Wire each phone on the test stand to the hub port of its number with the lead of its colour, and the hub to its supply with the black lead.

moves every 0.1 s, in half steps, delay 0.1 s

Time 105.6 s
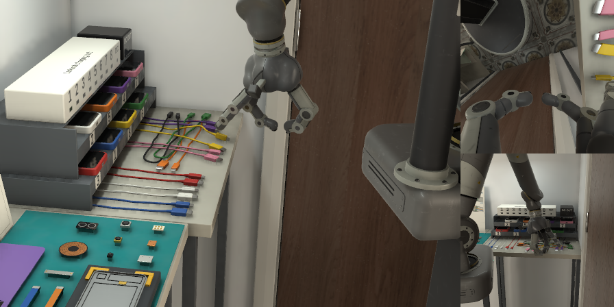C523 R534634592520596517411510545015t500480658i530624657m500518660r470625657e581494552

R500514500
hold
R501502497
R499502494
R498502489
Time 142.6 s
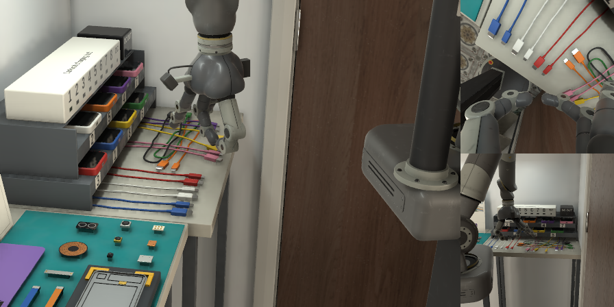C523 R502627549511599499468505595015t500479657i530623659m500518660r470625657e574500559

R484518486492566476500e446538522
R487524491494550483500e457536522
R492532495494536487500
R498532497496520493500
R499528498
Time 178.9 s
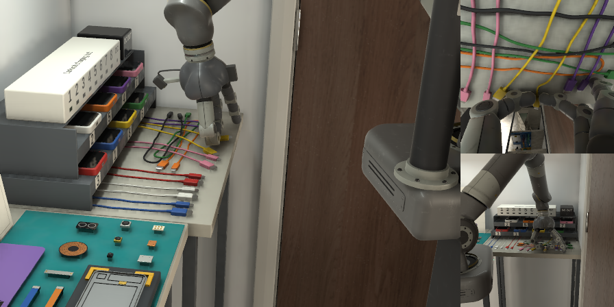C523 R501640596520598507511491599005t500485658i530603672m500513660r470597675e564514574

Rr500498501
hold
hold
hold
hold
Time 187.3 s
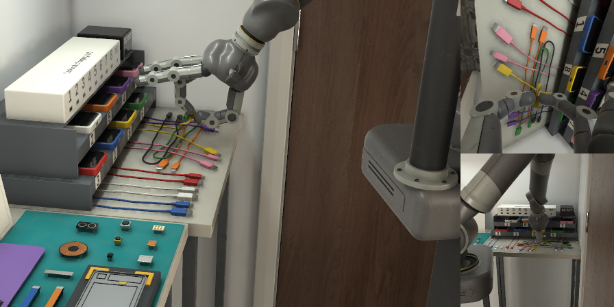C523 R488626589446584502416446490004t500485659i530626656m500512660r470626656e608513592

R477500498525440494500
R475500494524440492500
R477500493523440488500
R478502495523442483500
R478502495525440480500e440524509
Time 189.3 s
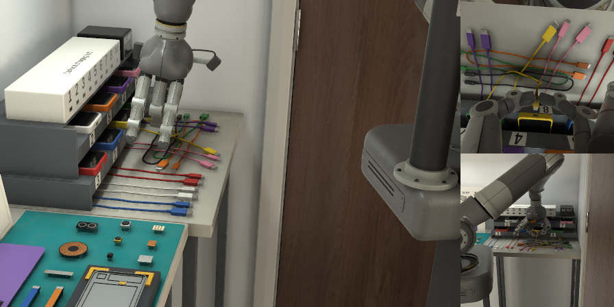C523 R473629586489599504491503400004t500485659i530626656m500512660r470626656e573528594

R493502504499486491500
R492502503500488493500
R489502502500492493500
R485500502
R483500503500498500500
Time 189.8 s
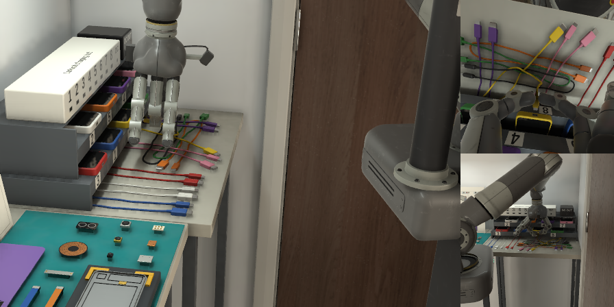C523 R471629587497600502502502400004t500485659i530626656m500512660r470626656e567531592

R486500504
R489500502
R493500500501500502500
R497498499502502515500
R500498500503506531500e563490529
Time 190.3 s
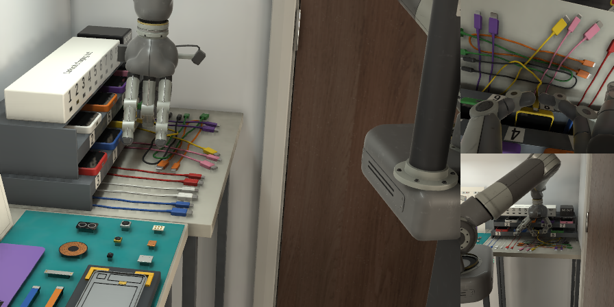C523 R468629587495600503502503400004t500485659i530626656m500512660r470626656e567531593

R503498501502508544500
R502498499501508551500
R502496499502508548500
R501496497503506543500
R501498497504506540500e546482502
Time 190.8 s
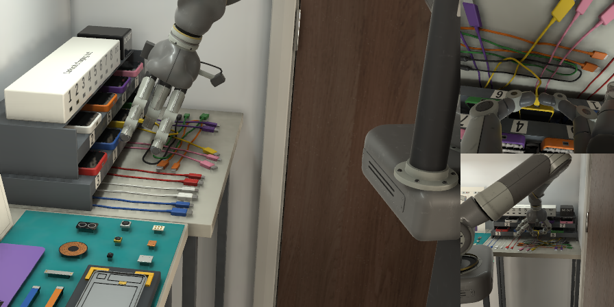C523 R468629587456590507493505400004t500485659i530626656m500512659r470626656e588526599

R500498496504506533500
R500500496503504527500
R500502493503504524500
R501502494503504524500e533550538
R500500496504504526500e540578555
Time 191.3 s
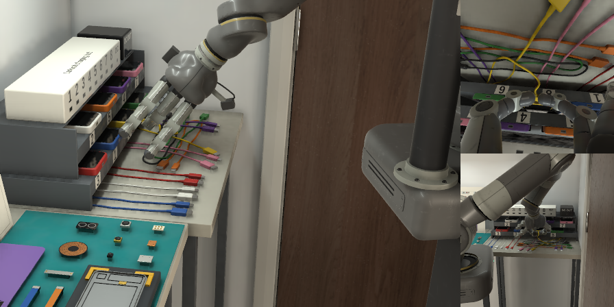C523 R468629587434574513487505401004t500484660i530626656m500511658r470626656e596529603

R500500500503504519500m500482490
Rm500486491
hold
R501500502501500502500m500486491
hold
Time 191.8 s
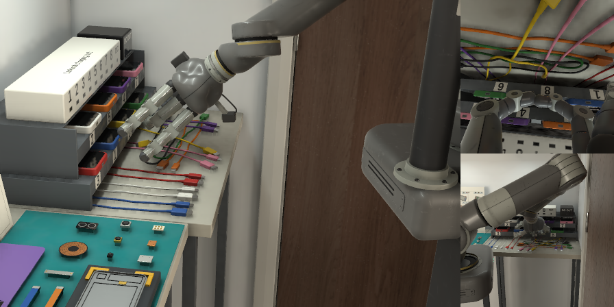C523 R467629586426566515485505401000t500486658i530626656m500504653r470626656e600537609

hold
R502500499499500498500t500509494i500499501m500490495r500499501
R509500499498498489500t500493500m500515507
R516498499496494479500m500516507
R518494498494492475500t500493499e485430453
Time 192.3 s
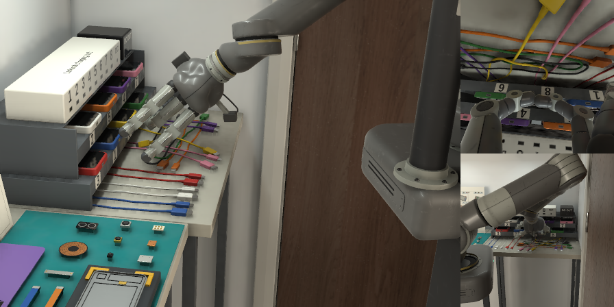C523 R469629586429570513486505401001t500484658i530625656m500508656r470625656e599530604

R515494498494494475500m500507502e488454465
R513496499494494475500t500498500e489474479
R512496497496492474500e488488489
R516498495497490469500
R516500492495488463500
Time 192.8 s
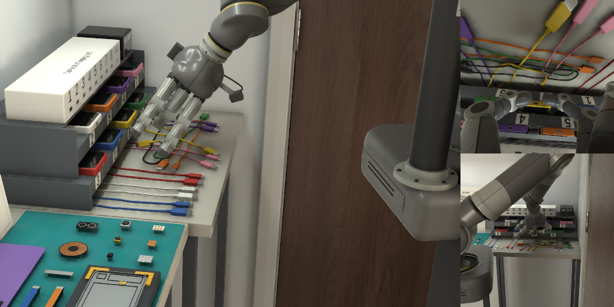C523 R473628586447585506494503400018t500478658i530625657m500519660r470625656e595523599

R517502489495488458500e455502493
R517502489495488458500e447500486
R515500493497490462500e447504486
R513500494500492469500
R510502496500494477500
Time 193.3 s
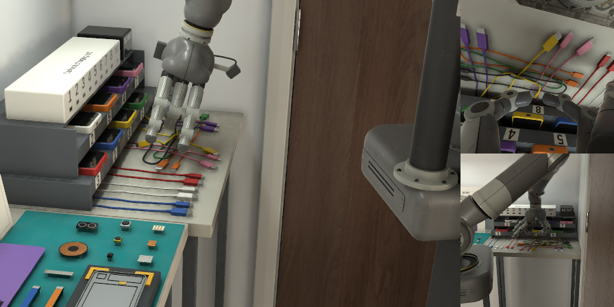C523 R478628584479598499506501400018t500478658i530625657m500519660r470625656e583524596

hold
hold
hold
hold
hold
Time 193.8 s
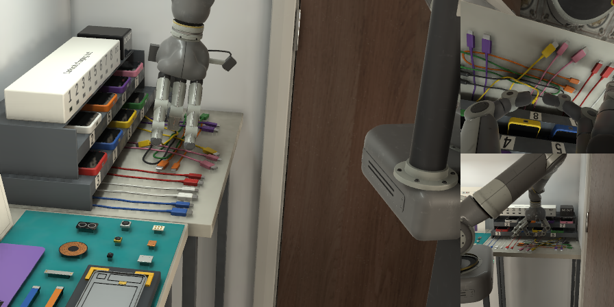C523 R479629583486599499508500400018t500478658i530625657m500519660r470625656e581525595

R492504498
R483510496499502498500
R476514496499504498500
R473514498
R475516497499502498500
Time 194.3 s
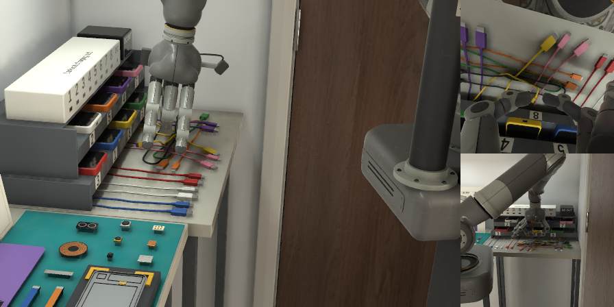C523 R475631582487599499506499400018t500478658i530625657m500519660r470625656e575527595

R476520499499504498500
R481524500
R490526499
R496522500
R497518499
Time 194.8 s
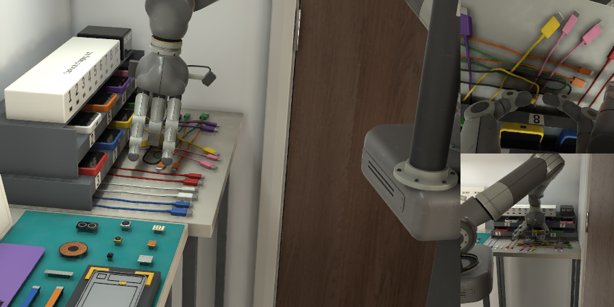C523 R470638582488599498504499400018t500478658i530625657m500519660r470625656e570532595

R500516500
R500512500
R500506500
hold
Rt500501500
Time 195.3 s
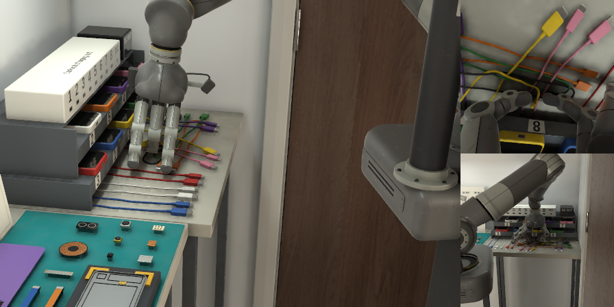C523 R470640582488599498504499400018t500478658i530625657m500519660r470625656e569533595

hold
hold
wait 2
Rt500501500m500499500
Rt500505500m500495500
R499502498
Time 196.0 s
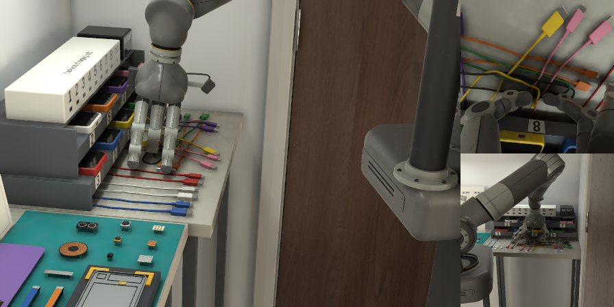C523 R470640582488599498504499400017t500479658i530625657m500519660r470625656e569533595

Rm500495500
Rt500504500m500495500
Rm500495500
Rt500504500m500495500
Rt500500499m500494499
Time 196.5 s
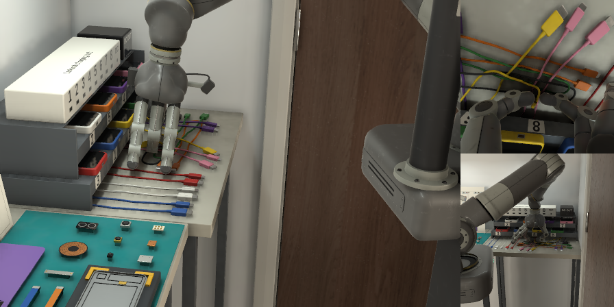C523 R470640582488599499504499400007t500483659i530625657m500513661r470625656e569533595

Rm500494499
Rm500494499
R502500499m500495500
R504494502496502500500m500495500
R507488503490502504500t500503499i500499501m500496498r500499501
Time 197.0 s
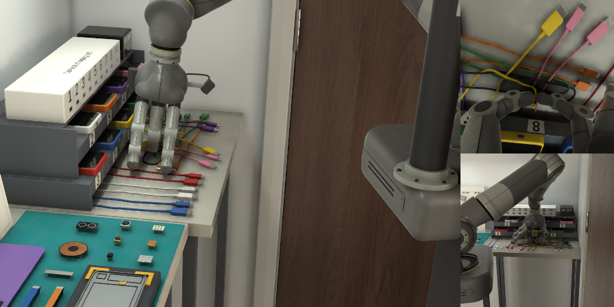C523 R470640582488599498504499400001t500483658i530625657m500507661r470625656e570533596

R507482503487502506500t500508496i500495504m500490493r500494505
R509480504485504507500t500509496i500493506m500489493r500493506
R507482503487504506500i500493506r500492506
R506486501490502504500t500508496i500492506m500489493r500492506
R503492501494500501500t500507497i500492506m500490494r500492506
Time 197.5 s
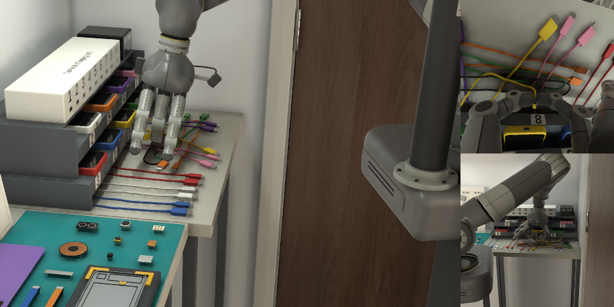C523 R472635583483598487501488401000t500485657i530618662m500506660r470617663e577534600

Ri500492506r500492505
R500500500i500492505r500492505
Ri500492505r500492505
Ri500493504r500492505
Ri500492504r500492505
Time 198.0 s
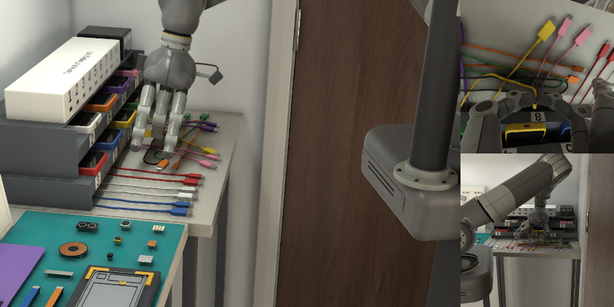C523 R472635582483597486502486401000t500485658i530606671m500506660r470606671e577535601

Rr500491504
Ri500494503r500493503
R502498499498502501500i500494503r500495502
R506494501495516503500e518504510
R510490505490530504500
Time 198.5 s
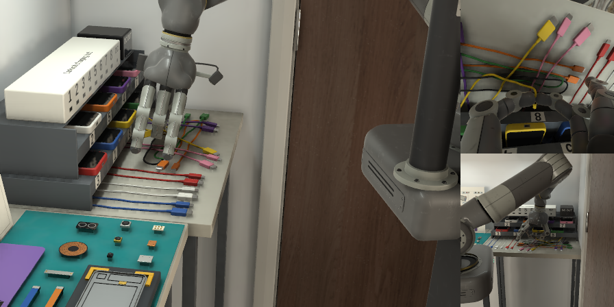C523 R472635582482597485499485401000t500485658i530597676m500506660r470595676e579535601

R514486508486542509500t500508496m500488493
R515482509484552512500t500509495m500486491
R519480512482562513500t500511494m500484490
R521480511481570514500t500512493m500482488
R521484511478574514500t500513492m500480486e549444472
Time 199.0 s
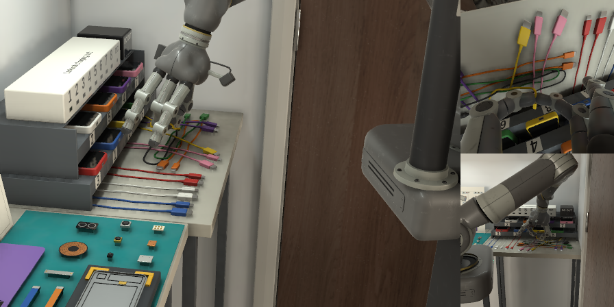C523 R476630585465592485455469416000t500485657i530595676m500505660r470595676e594529602

R522488512476574510500t500514492m500478485e534436460
R520492513475574509500e523440455
R519494512473574510500e512440448
R519498512476572510500e494434433
R520500509482570509500e473426411
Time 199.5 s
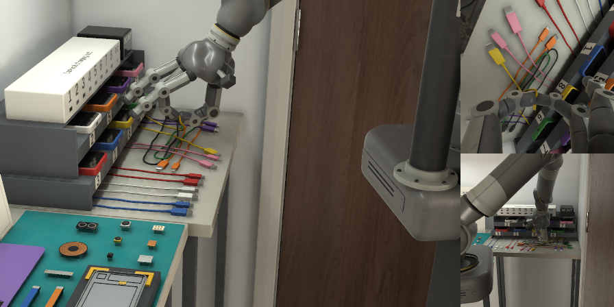C523 R481628589449586495418449474000t500487657i530595676m500504659r470595676e598511588

R519500507485566507500
R516498507489554505500m500479486
R513500509492542503500t500512493i500501499m500481487r500501500
R513502509493536500500t500510495i500503498m500484490r500503499e463474433
R512500504494536499500t500507497i500506497m500488493r500505498e466478439
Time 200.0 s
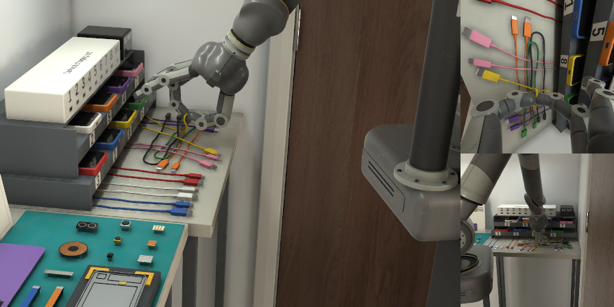C523 R485628592446583513420445524000t500487657i530595676m500505659r470595676e587497564

R513500506494538499500t500505498i500508496m500491495r500508496e464482435
R514502508492544498500t500506497i500509496m500490494r500509495e461486435
R513502506492544498500t500507496i500507496m500489493r500507496e470490448
R517502508492542495500m500488493e478494462
R524504511492550491500t500508496m500487492e477500472
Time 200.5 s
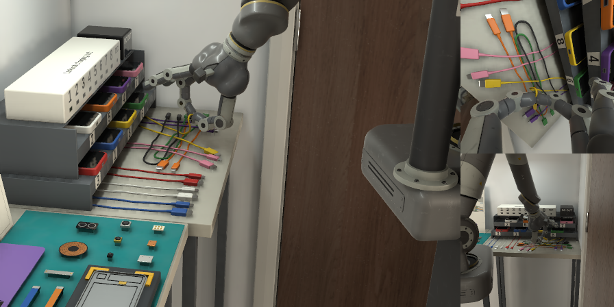C523 R489629594455585525435449556000t500486657i530606671m500505660r470605671e580494550

R530508514490568485500e472506482
R538512519488578477500t500509495m500486491e461514491
R542516518484578467500i500499501m500485491r500499501e446524496
R547518515480572465500t500509495i500498501m500485490e440530509
R555520513478562464500t500510494i500497502m500484489r500498501
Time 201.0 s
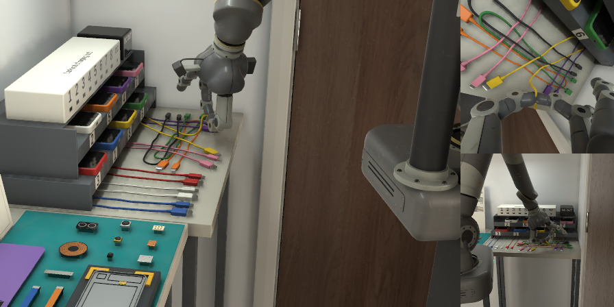C523 R500632599493594532477467592000t500487657i530606670m500505660r470606671e569498549

R562520513478550469500i500497502m500483489r500497501
R560520509483532477500t500511494i500497502r500497501
R553516505488516484500m500482488r500497501
R544514503491510489500t500511493i500497502m500481487r500497502
R530512502495506492500t500509495i500495502m500484490r500495503
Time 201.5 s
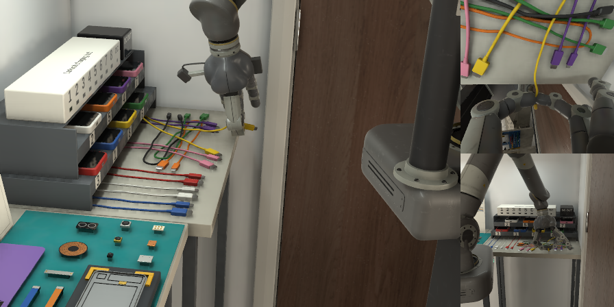C523 R516636601522596515505483598000t500487657i530603673m500505660r470602673e564503556

R512510500498502497500t500506497i500494503m500489494r500494503
R499510498r500494503
R493512497499500503500i500496502
R492510498500500504500
R494508499
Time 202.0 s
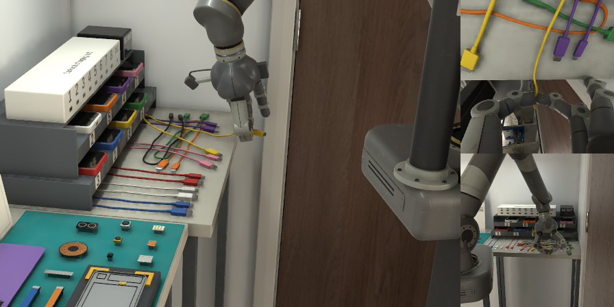C523 R517640601524596513506485599000t500487658i530596676m500505660r470595676e563505557

R497506499501500502500
Rt500508496m500487492
Rt500509495i500499500m500485490
Rt500511494m500482489
Rt500512493m500480487
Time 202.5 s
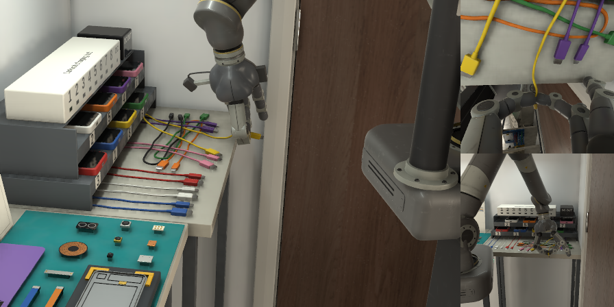C523 R517640601522596514507484598000t500487657i530596676m500505660r470594676e563505557

Rt500513492m500478485
Rt500514491m500477484
Rt500513492m500479485r500501500
Rt500512493i500501500m500481487r500502499
Rr500503499
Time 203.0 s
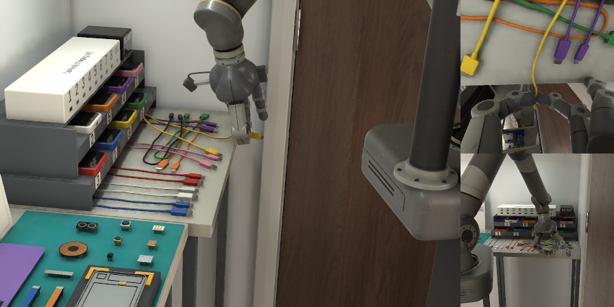C523 R517641601522596514507484598000t500487657i530597675m500504660r470597676e563505557

Ri500502499m500480486
hold
R500500500498500501500t500513492m500479485
Ri500499500
Rt500514491i500498501m500478484r500499500
Rt500511494i500497502m500482488r500498500
Rt500510494i500497502m500484489r500498501
Rr500498501
Rt500508495i500498501m500486491r500499500
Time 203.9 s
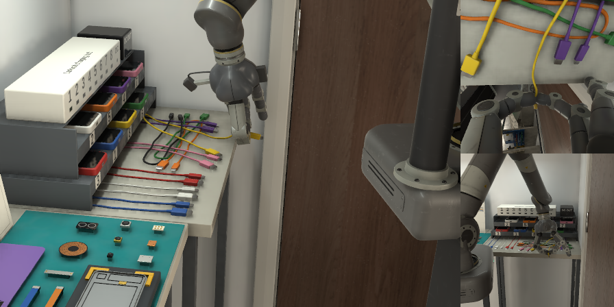C523 R517640601522597514507485599000t500487657i530597675m500505660r470596676e563505557

Rt500506497i500502499m500490494r500503498
Rt500504498i500506497m500493496r500508496
Rt500503499i500510494m500495497r500512494
Rt500502499i500510494m500497498r500511494
Rt500497500i500514491m500505499r500514492
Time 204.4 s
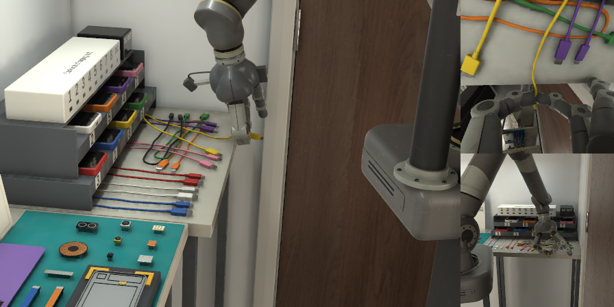C523 R517641601522597513507485599000t500486658i530605671m500505660r470605671e563505557

R500500500t500491500i500517488m500514500r500517488
Rt500489501i500516488m500516500r500515488
Rt500490500i500510492m500514500r500507494
Rt500495500i500505496m500507500r500505496
hold
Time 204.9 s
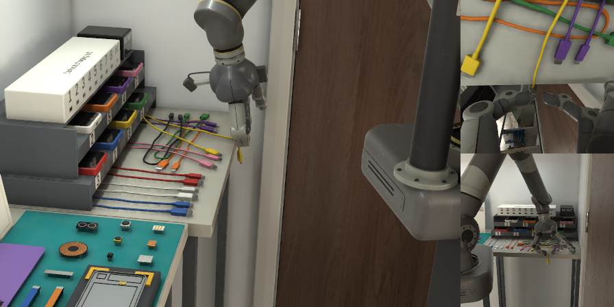C523 R517641601522597513507485599024t500475658i530624657m500523660r470620661e563505557

Rr500505496
hold
hold
Rr500502498
hold
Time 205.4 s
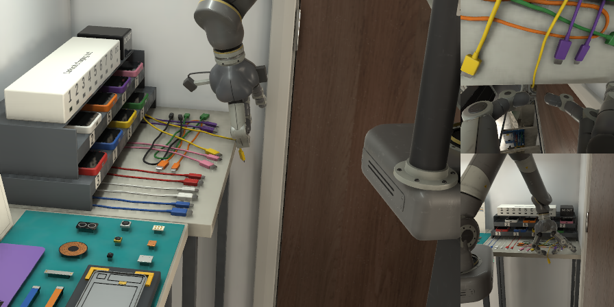C523 R517641601522597513507485599025t500475658i530625657m500523660r470623659e563505557

hold
hold
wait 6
R509488499503500512500
R518478498504500526500
R526474496505500537500
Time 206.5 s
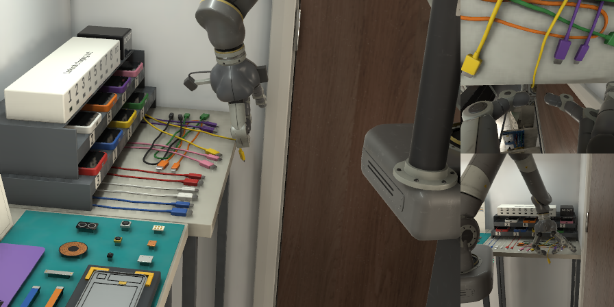C523 R517639601516598515508484598025t500475658i530625657m500523660r470623659e569500555

R527480495503500543500
R525490491502500541500
R524496492502500537500
R522500493501500532500
R517502494502500525500
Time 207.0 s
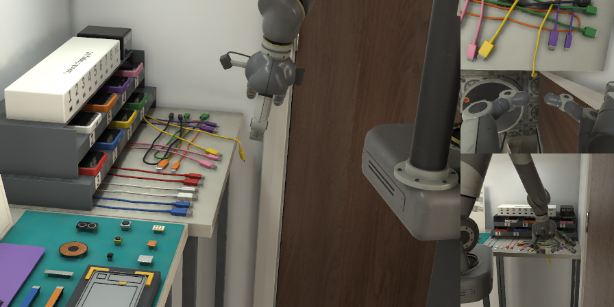C523 R523636599481597517513485598025t500475658i530625657m500523660r470623659e588492551

R512502497501500521500
R510502496501498516500
R510502496500500514500
R510500496501500516500
R510502496501500516500
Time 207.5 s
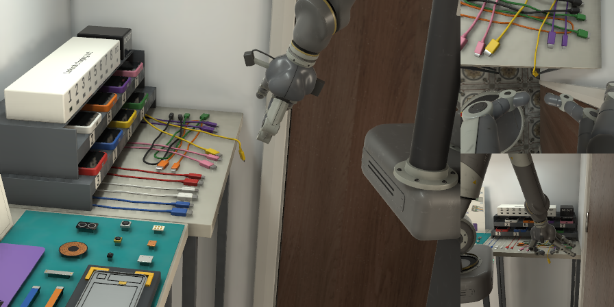C523 R526636598465592518515487598025t500475658i530625657m500523660r470623659e598491555

R511502498501500513500
R508500497500500512500
R505500497499500510500
hold
hold
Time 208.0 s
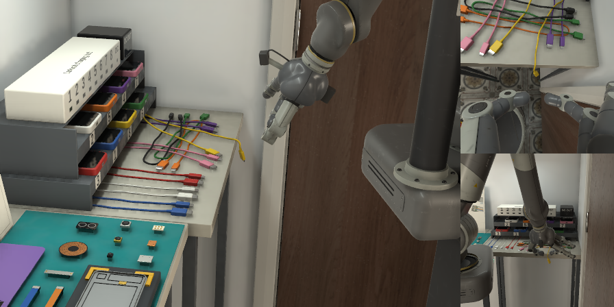C523 R528636597455587519517488598025t500475658i530625657m500523660r470623659e607492561

hold
hold
hold
R493500500497500492500t500505500m500495500r500502498
R487498501496500486500
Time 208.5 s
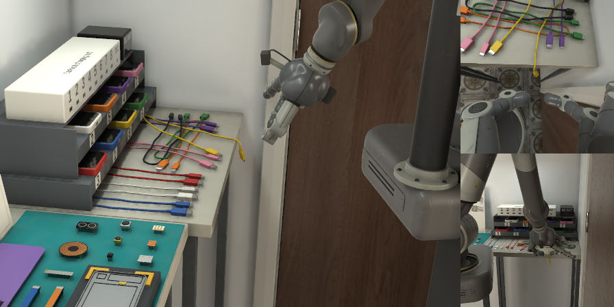C523 R528636597457588518516488598023t500476658i530625657m500522660r470623659e605492560

R481494503498500485500t500505500m500495500
R483492503497500483500t500504500m500496500r500502498
R482490502496500482500t500501499i500499501m500496498r500502498e457500477
R479492504497500481500t500501500i500499500m500499500e463504486
R480492506496500479500t500501499i500499501m500496499e465506496
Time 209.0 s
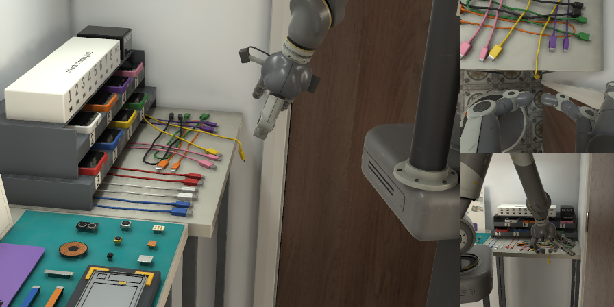C523 R523635598471595515514489598012t500481658i530624657m500516659r470622660e594491554

R472494504495500473500t500504498i500494505m500493497r500499501e454514510
R459496507491500463500t500501499i500501500m500498499r500503497e434526523
R451500509490502457500t500500501m500503501r500504496
R450508507488502455500t500499501
R455516504490502461500i500502498r500505496
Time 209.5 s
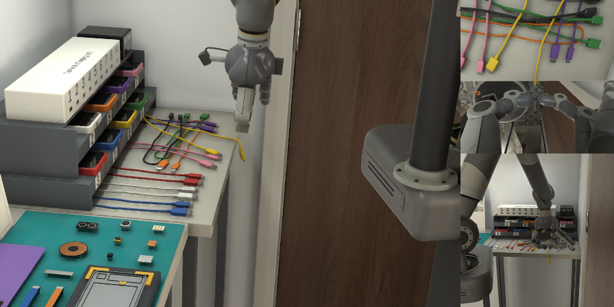C523 R513634600505600506513493599010t500482658i530624658m500515659r470621660e575500560

R463524505493502469500i500501499r500503497
R476528503496500479500r500504497
R488528500498500489500r500501499
R499520498
R503508501
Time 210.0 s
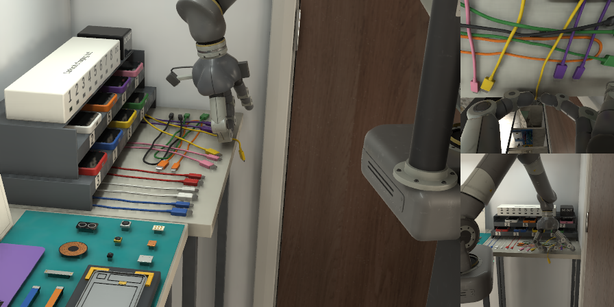C523 R508641600522598502513495599011t500482658i530625657m500516660r470624658e562510566

Rr500502498
R500500500
hold
Rt500505500m500495500r500502498
R500502500
hold
R500502500t500504500m500495500
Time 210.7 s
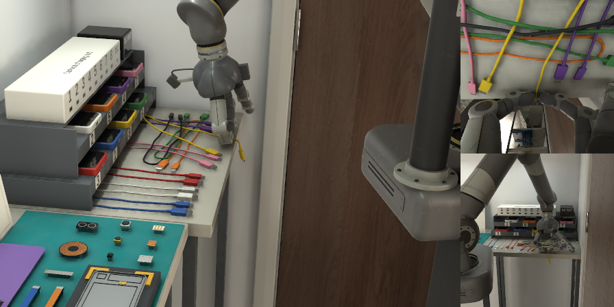C523 R508641600522598503513495599004t500485658i530625657m500512660r470622659e562510566

Rt500504500m500495500
hold
Rt500499500m500499500
Rt500503498i500497502m500494496r500501499
R501496497502502499500t500508495i500493506m500486491r500498502
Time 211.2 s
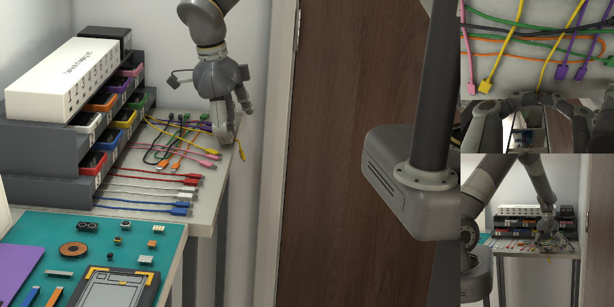C523 R508641600522598503513495599000t500488658i530625657m500509660r470622659e562511566

R499490491504508500500t500513492i500493506m500479486r500495504
R498488482504518500500t500514491i500492506m500479485r500492506
R497490476504528500500i500492506m500479485r500492506
R490494480502534499500t500514491i500492506m500478485r500495504
R478498488500536500500i500492505r500498501
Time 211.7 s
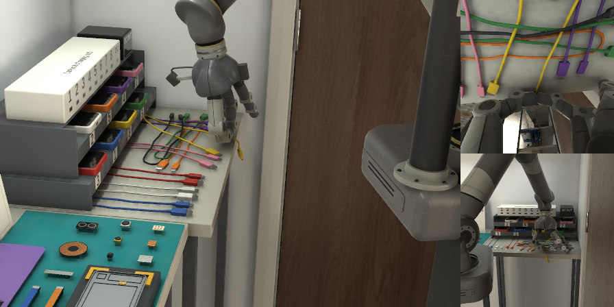C523 R507639596522597502529491595000t500489658i530614666m500507659r470609669e561509563

R469502500500532500500i500492505
R468502509500524500500t500515490i500492505
R469502515500516500500i500492505r500496502
R472504515500510500500i500492504r500494503
R476506515500506500500r500494504
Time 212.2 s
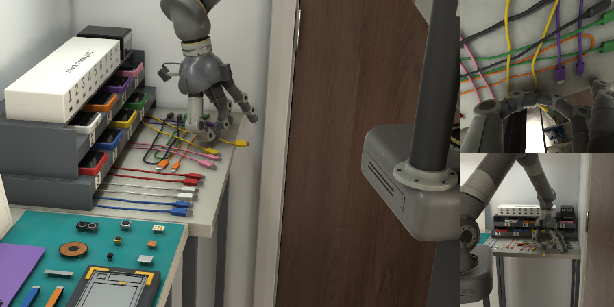C523 R499640597523597497551491586000t500489658i530602673m500507660r470606671e555515565

R480508513r500494503
R486506509i500494503r500495503
Ri500493503r500498501
Rr500498501
R500504500497498502500r500499500
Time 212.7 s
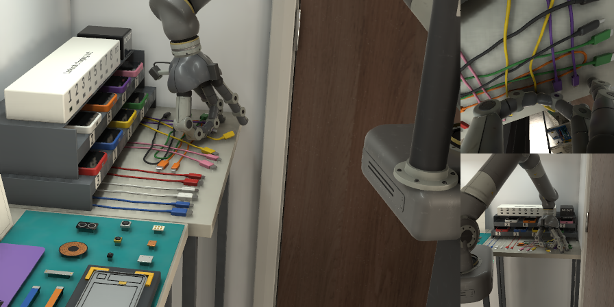C523 R495640599523597497553490584000t500489658i530601673m500507660r470600675e553517565

hold
Rr500499500
Rr500497501
hold
Ri500495502
